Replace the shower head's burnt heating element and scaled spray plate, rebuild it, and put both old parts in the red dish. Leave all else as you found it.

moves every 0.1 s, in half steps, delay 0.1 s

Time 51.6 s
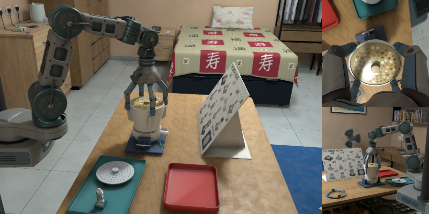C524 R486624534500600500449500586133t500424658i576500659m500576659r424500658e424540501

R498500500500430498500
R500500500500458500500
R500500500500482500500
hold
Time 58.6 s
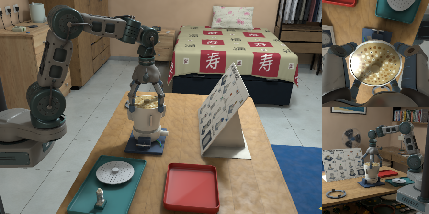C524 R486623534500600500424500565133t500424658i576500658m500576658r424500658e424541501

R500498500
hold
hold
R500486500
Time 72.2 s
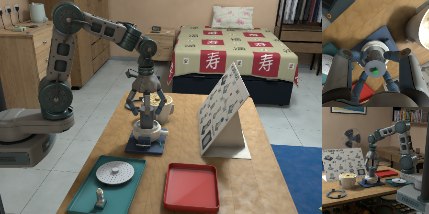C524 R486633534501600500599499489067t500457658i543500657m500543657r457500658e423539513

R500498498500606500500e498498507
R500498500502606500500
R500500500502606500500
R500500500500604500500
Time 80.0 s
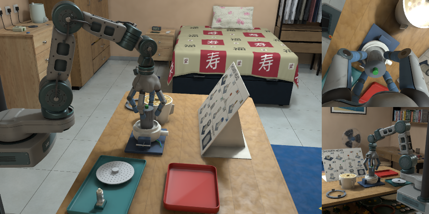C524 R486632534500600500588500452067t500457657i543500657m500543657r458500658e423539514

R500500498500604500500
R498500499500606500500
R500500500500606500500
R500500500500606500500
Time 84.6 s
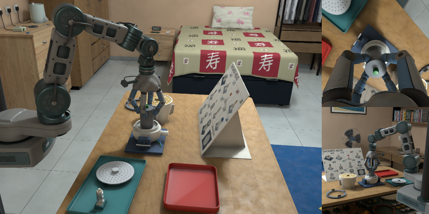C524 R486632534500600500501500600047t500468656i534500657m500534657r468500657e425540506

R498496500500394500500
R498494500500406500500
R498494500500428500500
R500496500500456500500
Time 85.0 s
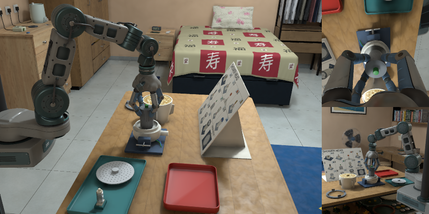C524 R486631534500600500435500576047t500468656i534500657m500534657r468500657e425540504

R502498500500482500500
hold
R500500498
hold
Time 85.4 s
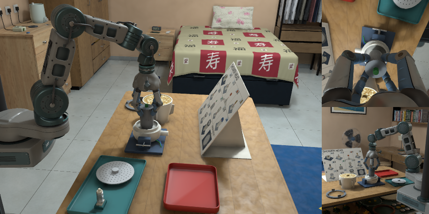C524 R486631534500600500426500567047t500468656i534500657m500534657r468500657e425540504

R500498500
R498488500
R498474500
R500452500
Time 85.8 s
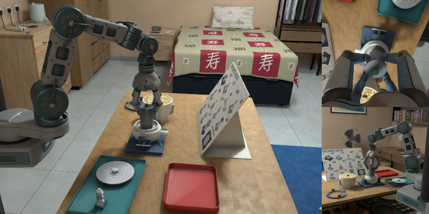C524 R486630534500600500426500567047t500468656i534500657m500534657r468500657e424540504

R500434502
R494424508
R481428517
R458454537
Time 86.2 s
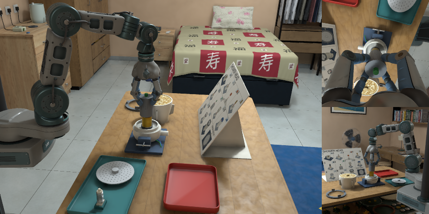C524 R485616535500600500426500567047t500468656i534500657m500534657r468500657e420539503

R438486556
R428520567
R428542569
R430556567
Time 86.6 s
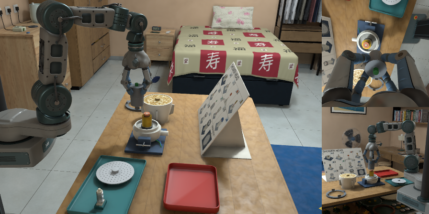C524 R472615547500600500426500567047t500468656i534500657m500534657r468500657e414537505

R431562564
R436570559
R446576550
R463584534
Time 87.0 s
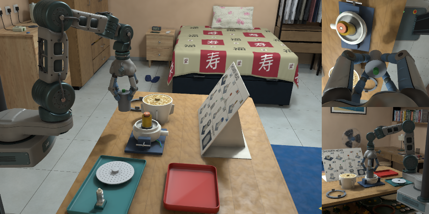C524 R458629560500600500426500567047t500468656i534500657m500534657r468500657e414537511

R480586517
R491570506
R498550500
R500528500
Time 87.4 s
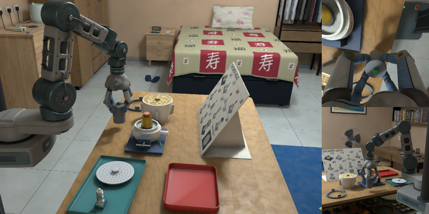C524 R454645564500600500426500567047t500468656i534500657m500534657r468500657e418539518

R502514500
R500506500
hold
hold
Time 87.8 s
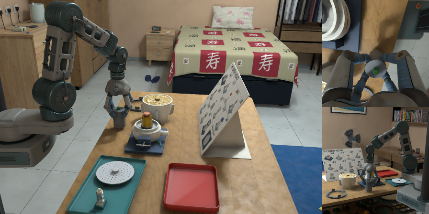C524 R454648564500600500426500567047t500468656i534500657m500534657r468500657e418539519

hold
R501500498
R501504498i477501491r523501490
R502508500i477501491r523501490
R502508500i477501491r523501490
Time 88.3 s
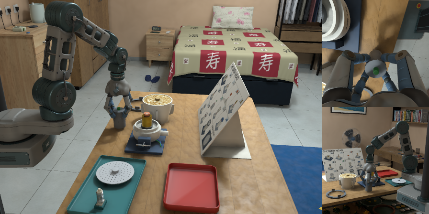C524 R454649563500600500426500567047t500468656i534500657m500534657r468500657e419539519

R500508500i477501491r523501490
R500508500i477501491r523501490
R500508500i477501491r523501490
R500508500i477501491r523501490
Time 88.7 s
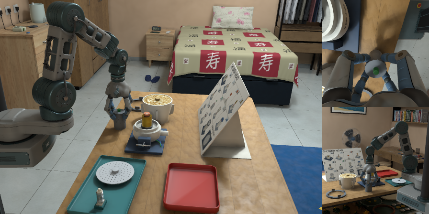C524 R455651564500600500426500567047t500468656i534500657m500534657r468500657e420540520

Ri477501491r523501490
Ri477501491r523501490
Ri477501491r523501490
Ri477501491r523501490
Ri477501491r523501490
Rt500509497i483501494m500483494r518501493
Rt500503499i494500498m500494498r506500498
R500500498t500499500i501500500m500501500r499500500
Rt500497500i503500500m500503500r497500500
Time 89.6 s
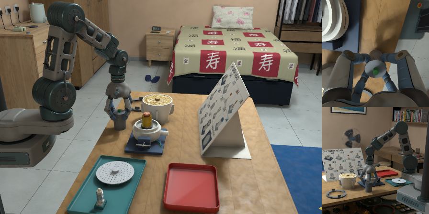C524 R455651563500600500426500567050t500466657i535500657m500535657r467500657e420540520

R500498500t500495500i505500500m500505500r495500500
R500488500t500492500i508500500m500508500r491500500
R500476500t500494501i505500500m500506500
R500458500500502500500m500503500r496500500
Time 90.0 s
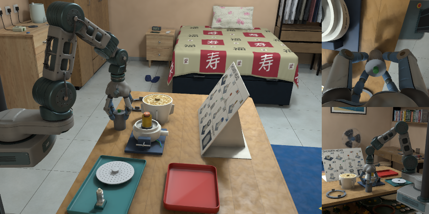C524 R454649563500600500426500567064t500459657i542500657m500542657r459500658e419539519

R501440498498506500500
R508428492500516500500
R520424481500526500500
R542432461500534500500
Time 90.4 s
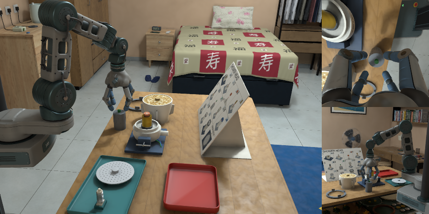C524 R456635561501600500434500575066t500458658i542500657m500542657r458500658e414537512

R560446444498536500500
R570458433499538502500
R574466431500538502500
R577480428500538500500
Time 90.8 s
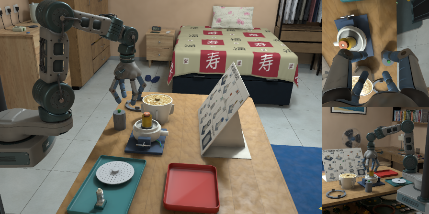C524 R470625549500600500456500590066t500458658i542500657m500542657r458500658e415537507

R576494430500536498500
R565510439500536498500
R552526450500538498500
R532548470500534500500
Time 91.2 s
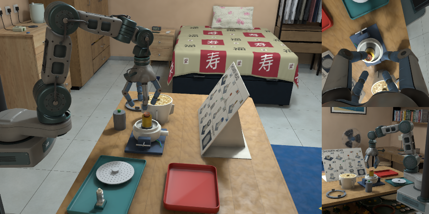C524 R484626535500600500482500598066t500458658i542500657m500542657r458500658e422539506

R516564488500528500500
R503560497500518498500
R500544500
R498524500
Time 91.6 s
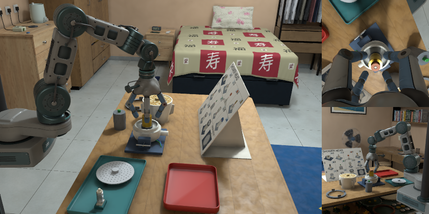C524 R486638534500600500496500600066t500458658i542500657m500542657r458500658e427541507

R500512500
R500506500500500500500
hold
R500500500
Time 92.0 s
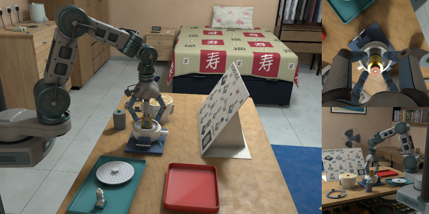C524 R486640534500600500496500600066t500458658i542500657m500542657r458500658e428541508

hold
hold
Rt500512500i489500500m500489500r512500500
hold
Rt500513500i489500500m500489500r512500500
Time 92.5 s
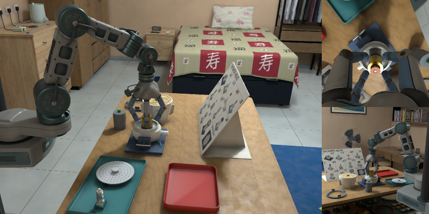C524 R486640534500600500496500600050t500467658i535500657m500535657r465500658e428541508

Rt500506500i489500500m500489500r512500500
Rt500505500i494500500m500491500r505500500
Rt500505500i496500500m500496500
Rt500503499i497500499m500498499r505500498
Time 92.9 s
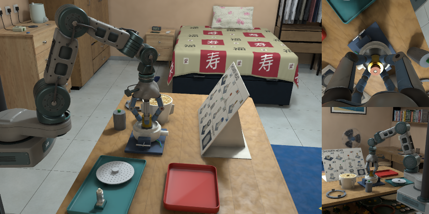C524 R486640534500600500496500600036t500473658i528500658m500528658r472500658e427541507

Rt500506497i492500496m500493496r510500495
Rt500508496i488500495m500487494r515500494
Rr513500495
R500494500m500488495
R500486500
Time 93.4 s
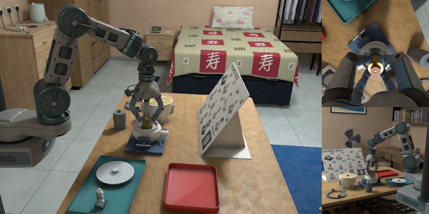C524 R486640534500600500496500600034t500474657i527500657m500528657r474500657e427541507

R500478500
R500472500
R500460500
R500444500
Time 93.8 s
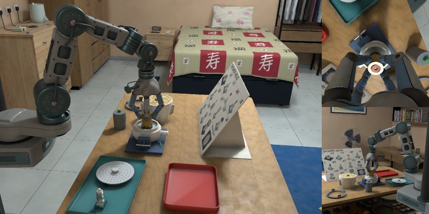C524 R486635534500600500496500600034t500474657i527500657m500528657r474500657e425540507

R495432497
R488426495
R467440483
R441470469
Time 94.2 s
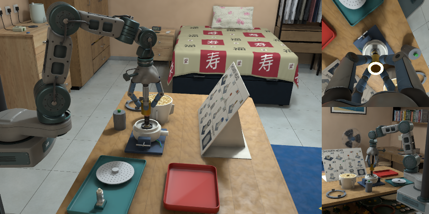C524 R484620533501600500496500600034t500474657i527500657m500528657r474500657e418538503

R422504457
R417534454e436494448
R417554456
R419562456
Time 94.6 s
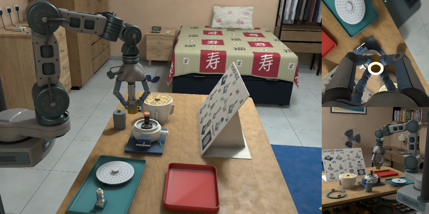C524 R468623525501600500496500600034t500474657i527500657m500528657r474500657e404536493

R424568459
R429574464
R446580472e500500473
R469584483e535496485
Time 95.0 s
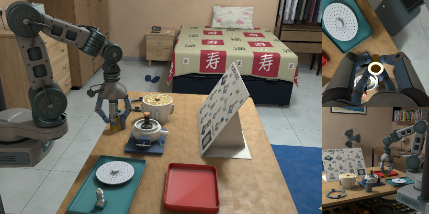C524 R453638516501600500496500600034t500474657i527500657m500527657r474500657e398537487

R485574491e550498502
R495556497e544502510
R498536500e529504507
R500520500e517504504
